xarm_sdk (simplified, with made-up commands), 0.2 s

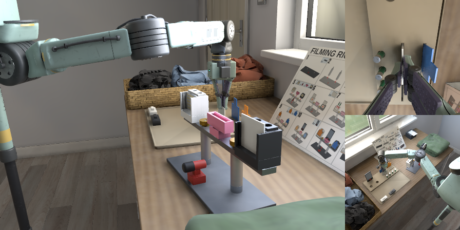R 829 106 78, 0 0 -100, 100 -3 0, 2. Base. Camera 464 -927 376, 17 94 -29, 98 -19 -5
arm.set_servo_cartesian([829.2, 105.7, 77.9, -179.9, 0.0, 88.1])
arm.set_gripper_position(14)
base.move(0.0, 0.0, 0.0)

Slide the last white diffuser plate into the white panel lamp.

arm.set_servo_cartesian([829.3, 105.7, 91.2, -180.0, 0.0, 88.1])
arm.set_gripper_position(0)
base.move(0.1, -0.1, 0.0)
